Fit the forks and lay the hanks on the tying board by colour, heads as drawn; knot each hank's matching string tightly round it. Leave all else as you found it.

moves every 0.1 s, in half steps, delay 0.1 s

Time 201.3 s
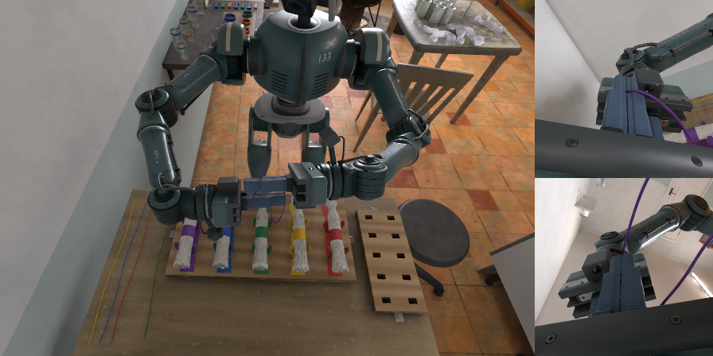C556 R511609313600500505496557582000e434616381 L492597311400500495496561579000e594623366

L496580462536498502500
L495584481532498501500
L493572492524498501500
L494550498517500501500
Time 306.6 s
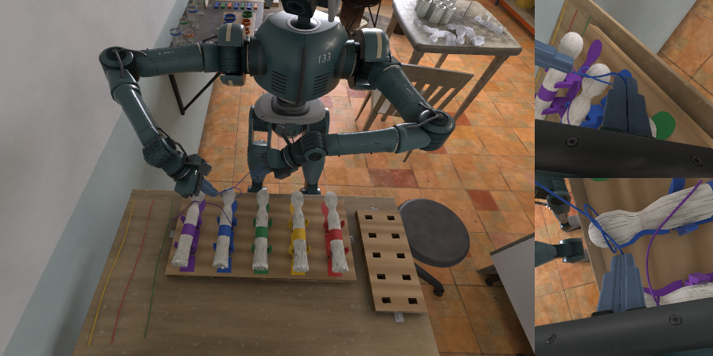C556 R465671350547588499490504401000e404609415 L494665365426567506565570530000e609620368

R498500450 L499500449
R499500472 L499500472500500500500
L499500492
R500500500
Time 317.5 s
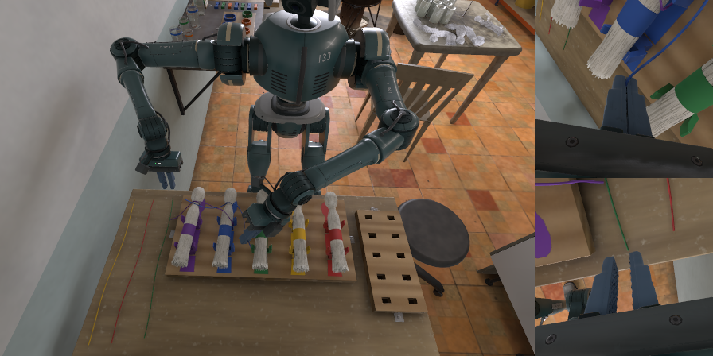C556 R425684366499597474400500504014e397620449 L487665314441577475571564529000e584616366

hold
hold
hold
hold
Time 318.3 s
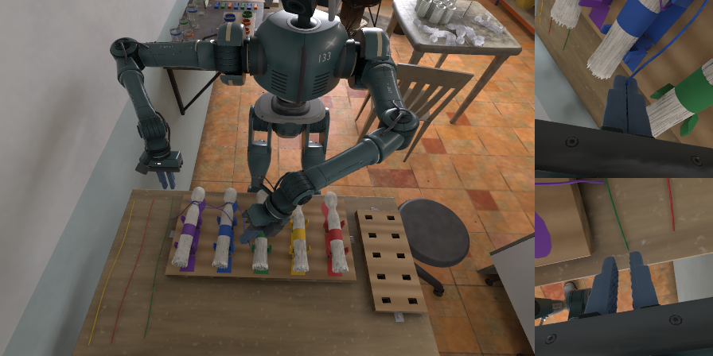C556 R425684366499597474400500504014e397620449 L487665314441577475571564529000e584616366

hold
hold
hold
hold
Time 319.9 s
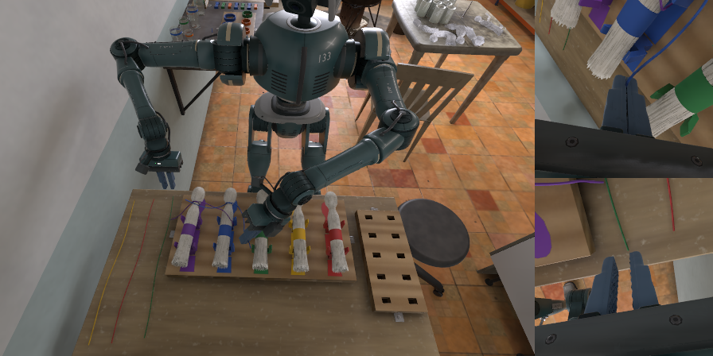C556 R425684366499597474400500504014e397620449 L487665314441577475571564529000e584616366

hold
hold
hold
hold
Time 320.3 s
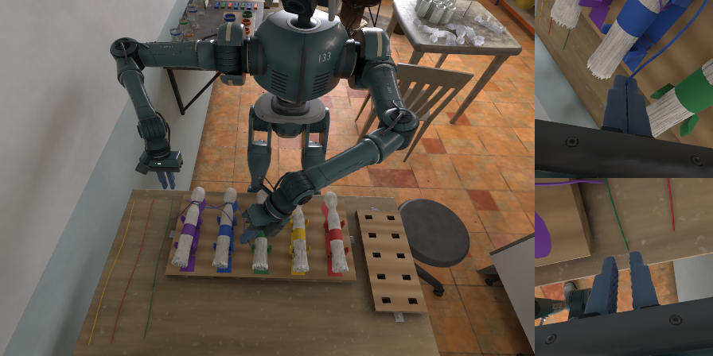C556 R425684366499597474400500504014e397620449 L487665314441577475571564529000e584616366

hold
hold
hold
hold
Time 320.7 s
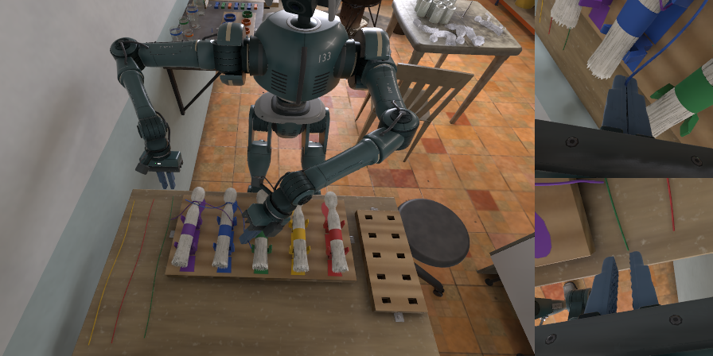C556 R425684366499597474400500504014e397620449 L487665314441577475571564529000e584616366

hold
hold
hold
hold
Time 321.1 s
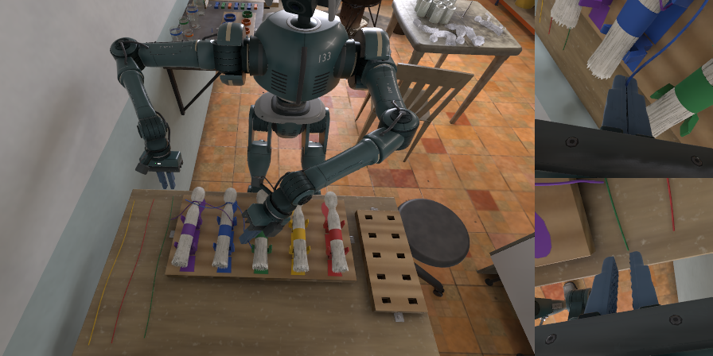C556 R425684366499597474400500504014e397620449 L487665314441577475571564529000e584616366

hold
hold
hold
hold
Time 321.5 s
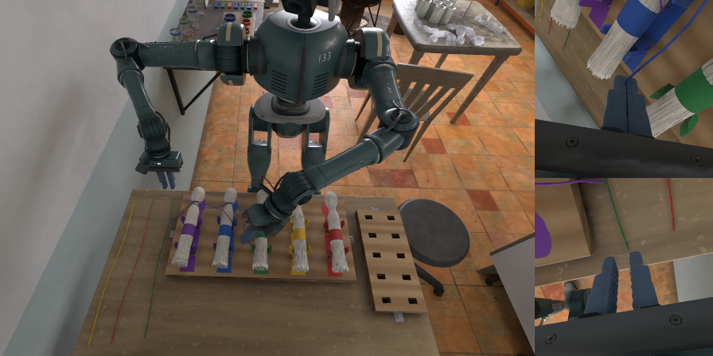C556 R425684366499597474400500504014e397620449 L487665314441577475571564529000e584616366

hold
hold
hold
hold
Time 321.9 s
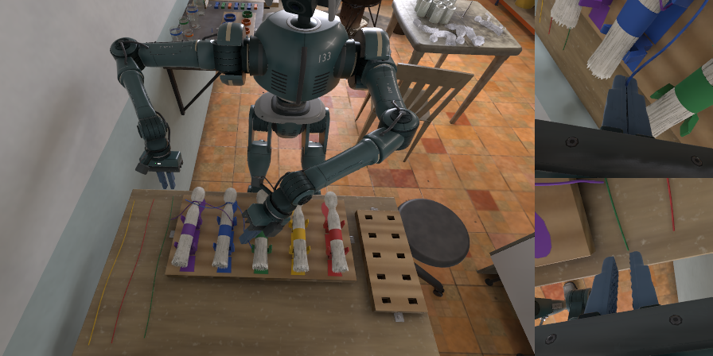C556 R425684366499597474400500504014e397620449 L487665314441577475571564529000e584616366

hold
hold
hold
hold
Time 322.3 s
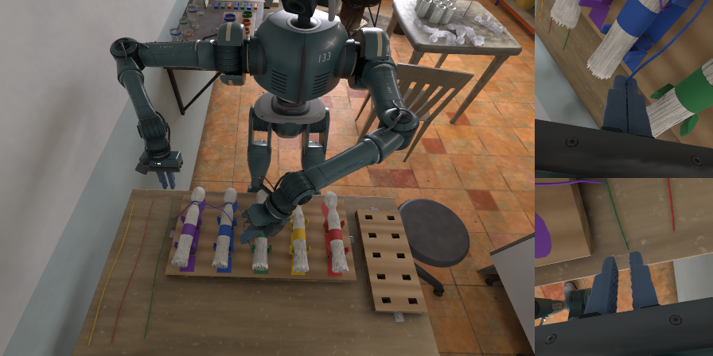C556 R425684366499597474400500504014e397620449 L487665314441577475571564529000e584616366

hold
hold
hold
hold
hold
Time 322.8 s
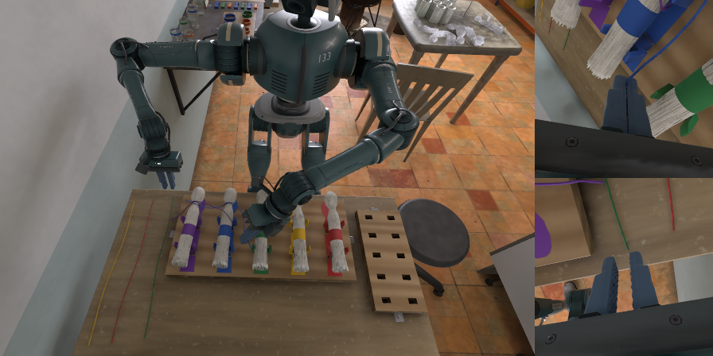C556 R425684366499597474400500504014e397620449 L487665314441577475571564529000e584616366

hold
hold
hold
hold
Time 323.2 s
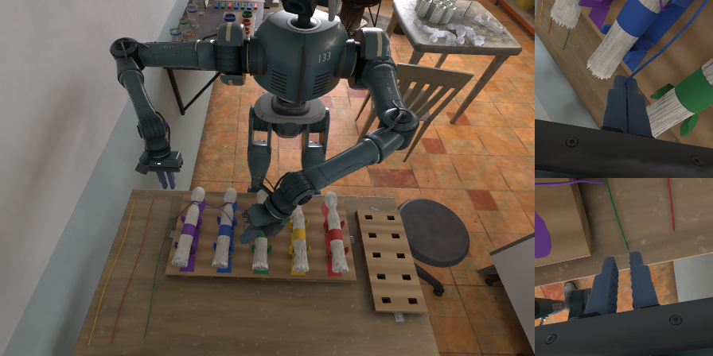C556 R425684366499597474400500504014e397620449 L487665314441577475571564529000e584616366

hold
hold
hold
hold
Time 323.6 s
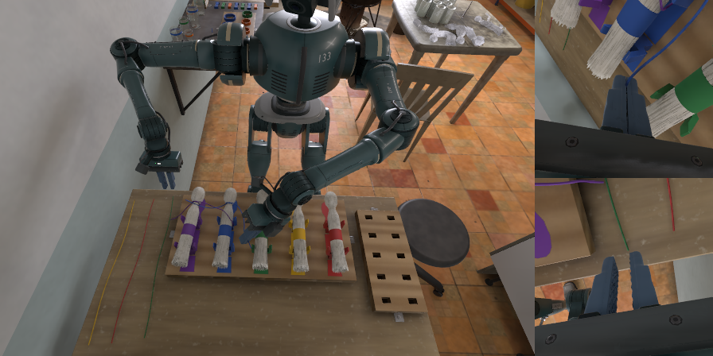C556 R425684366499597474400500504014e397620449 L487665314441577475571564529000e584616366

hold
hold
hold
hold
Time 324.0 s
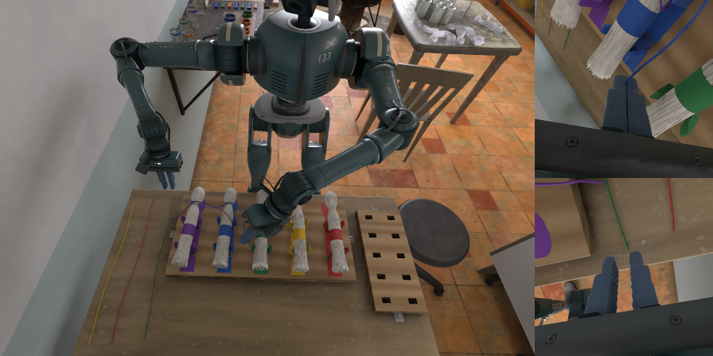C556 R425684366499597474400500504014e397620449 L487665314441577475571564529000e584616366

hold
hold
hold
hold
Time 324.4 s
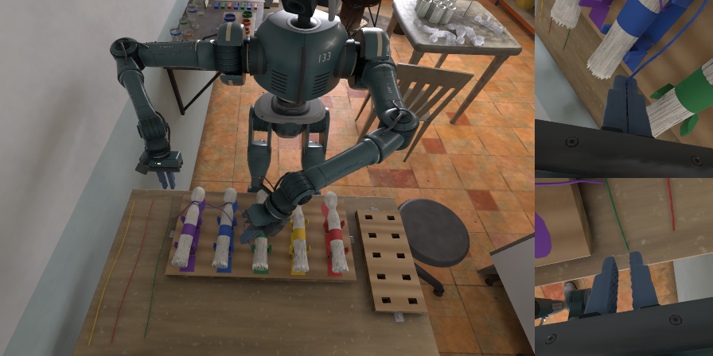C556 R425684366499597474400500504014e397620449 L487665314441577475571564529000e584616366

hold
hold
hold
hold
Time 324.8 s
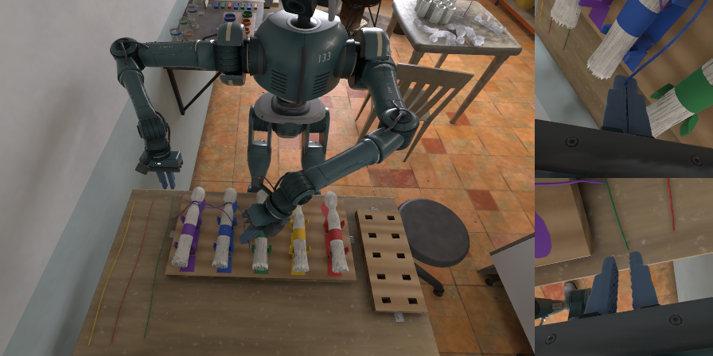C556 R425684366499597474400500504014e397620449 L487665314441577475571564529000e584616366

hold
hold
hold
hold
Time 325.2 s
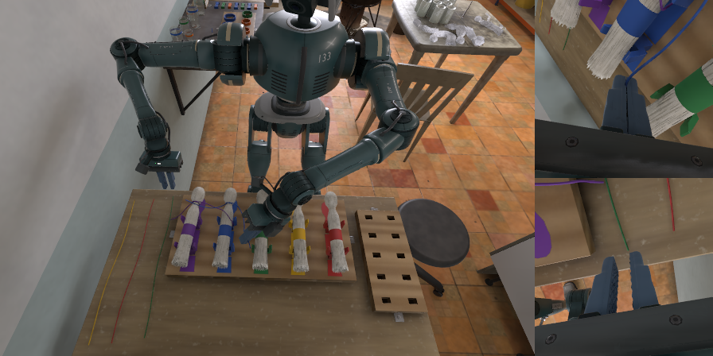C556 R425684366499597474400500504014e397620449 L487665314441577475571564529000e584616366

hold
hold
hold
hold
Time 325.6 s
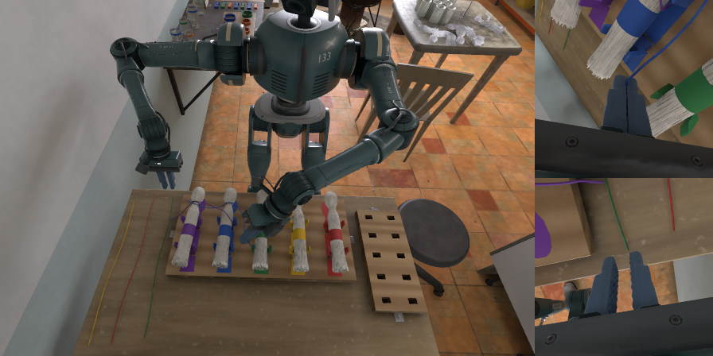C556 R425684366499597474400500504014e397620449 L487665314441577475571564529000e584616366

hold
hold
hold
hold
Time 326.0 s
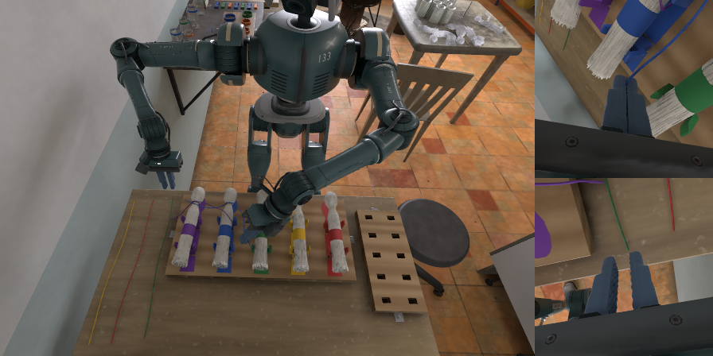C556 R425684366499597474400500504014e397620449 L487665314441577475571564529000e584616366

hold
hold
hold
hold
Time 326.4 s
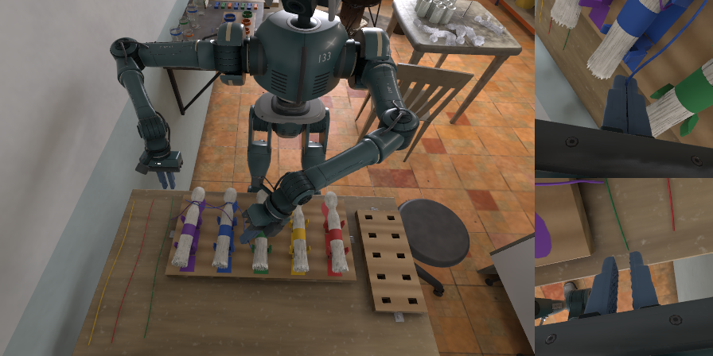C556 R425684366499597474400500504014e397620449 L487665314441577475571564529000e584616366

hold
hold
hold
hold
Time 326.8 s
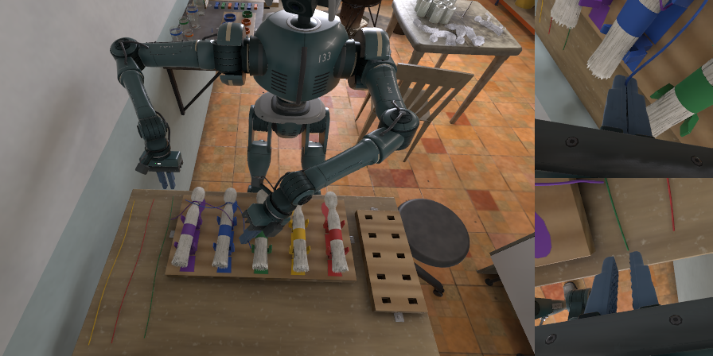C556 R425684366499597474400500504014e397620449 L487665314441577475571564529000e584616366

hold
hold
hold
hold
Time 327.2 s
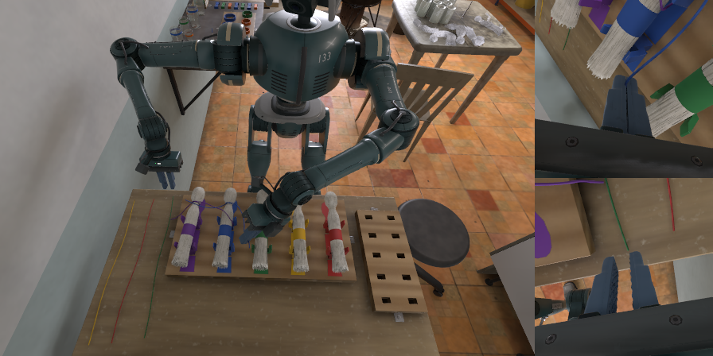C556 R425684366499597474400500504014e397620449 L487665314441577475571564529000e584616366

hold
hold
hold
hold
hold
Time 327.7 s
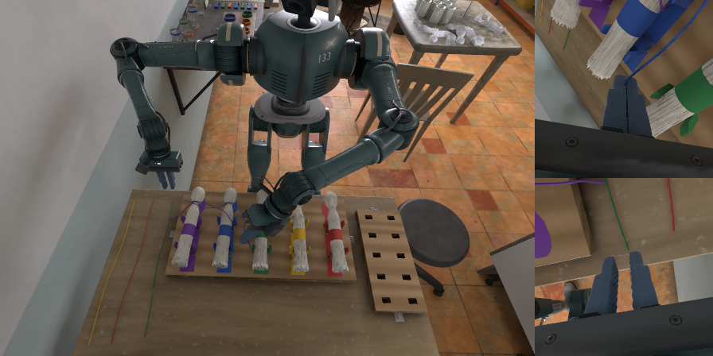C556 R425684366499597474400500504014e397620449 L487665314441577475571564529000e584616366

hold
hold
hold
hold
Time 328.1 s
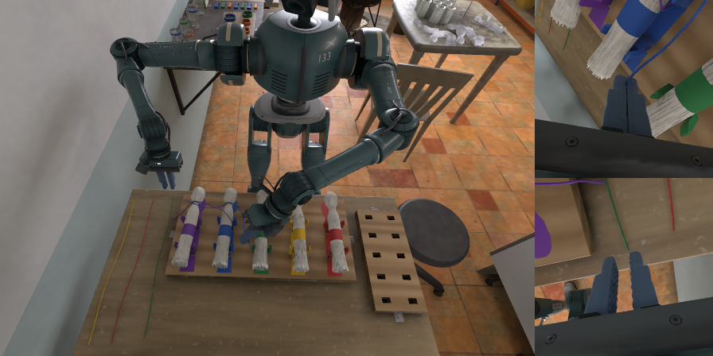C556 R425684366499597474400500504014e397620449 L487665314441577475571564529000e584616366

hold
hold
hold
hold
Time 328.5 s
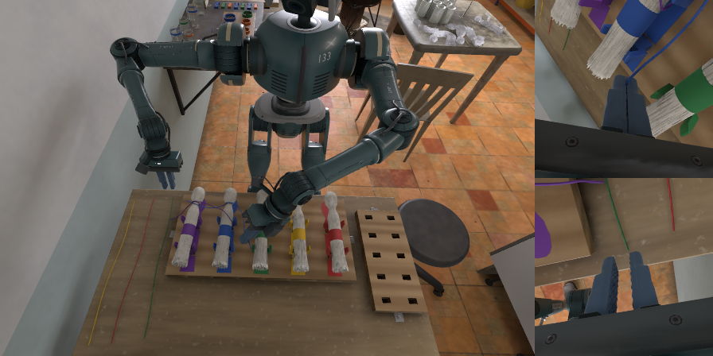C556 R425684366499597474400500504014e397620449 L487665314441577475571564529000e584616366

hold
R499516494511496498500 L500500500500500500540
R498532486523490500500 L501496498500500500540
R498540483529488502500 L511480496500500500540
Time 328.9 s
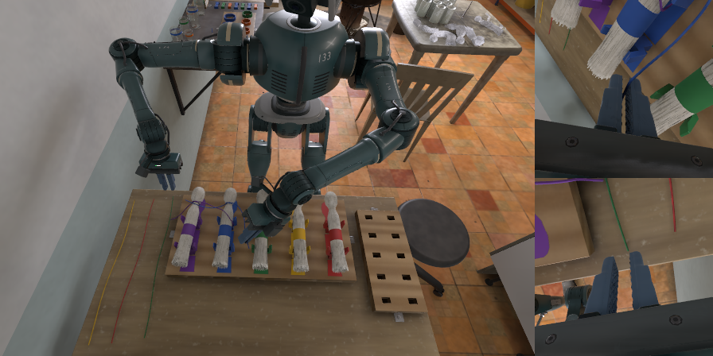C556 R425686365500598479400500502014e397619446 L487665314441577475571564529010e584616366

R498540483529488502500 L523460493500500500535
R497536488523490500500 L544448488
R499534492516492499500 L562448482
R498532496 L574456479
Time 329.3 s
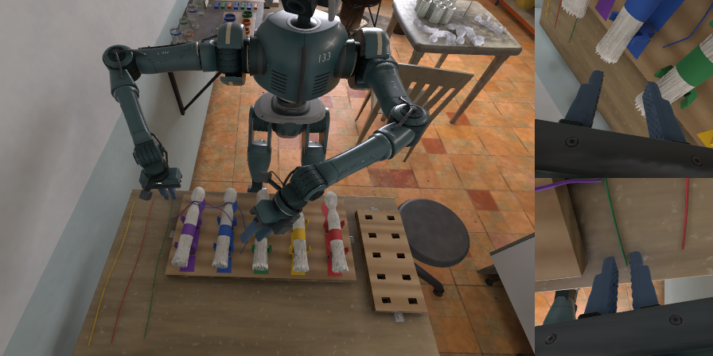C556 R424695362500600498400500493014e399616431 L494657312441577475571564529046e589613366

R500528500 L574468479
R500516500 L562478482
R500506500500500500500 L545486487
L523494493
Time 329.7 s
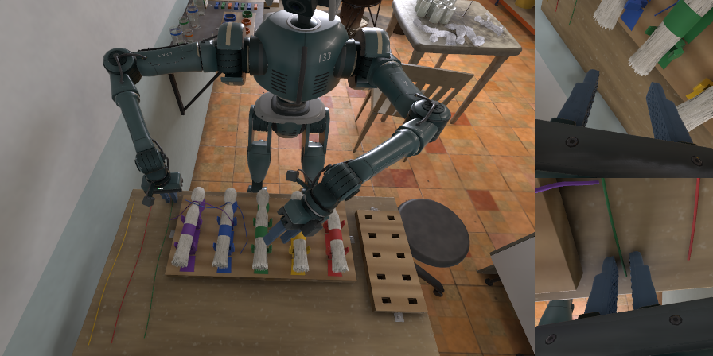C556 R424699362500600500400500492014e399616427 L509650308441576475571564529050e600611367

hold
hold
hold
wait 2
L497502498
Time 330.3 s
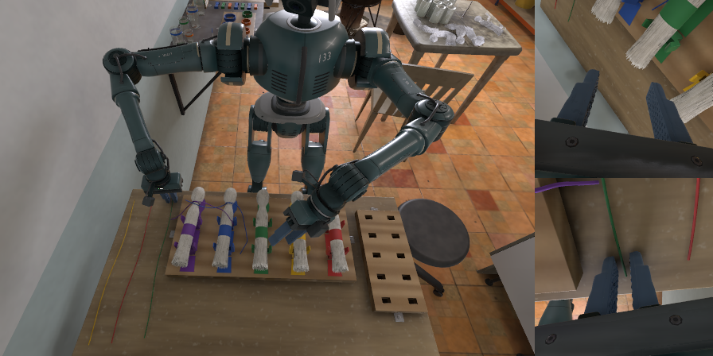C556 R424699362500600500400500492014e400616427 L510650307441577475571564529050e602611367

hold
hold
hold
R500506500500500500486
hold
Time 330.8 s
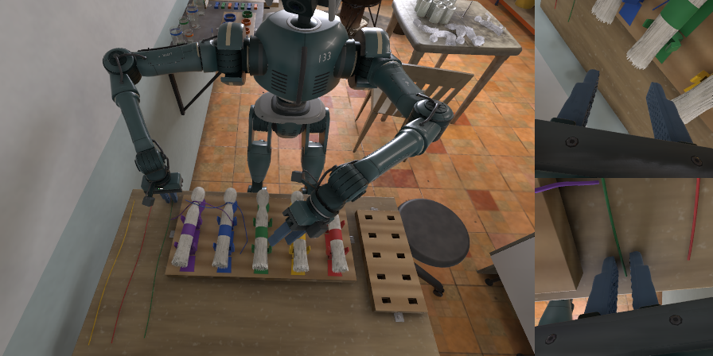C556 R424699362500600500400500492014e400616427 L510650307441577475571564529050e602611367

hold
hold
R499494494 L496502502506496505500
R500476487 L487506507519492512500
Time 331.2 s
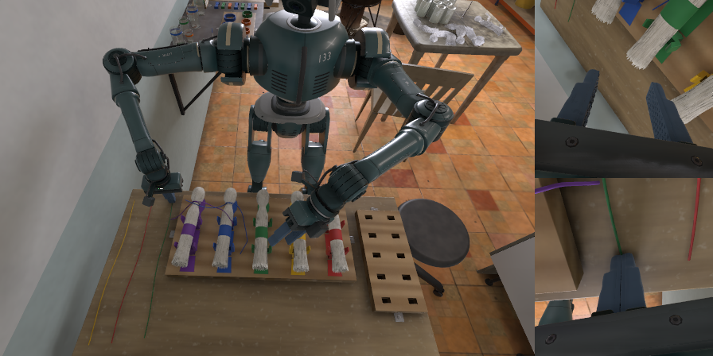C556 R425699362500600500400500492000e399616427 L510650307441577475571564529050e602611367

R500450480498502499500 L482508511527488518500
R502430484495502496500 L480508513530488520500
R500416487492504494500 L481508515530488520500
R502408491492504491500 L479506514528486519500
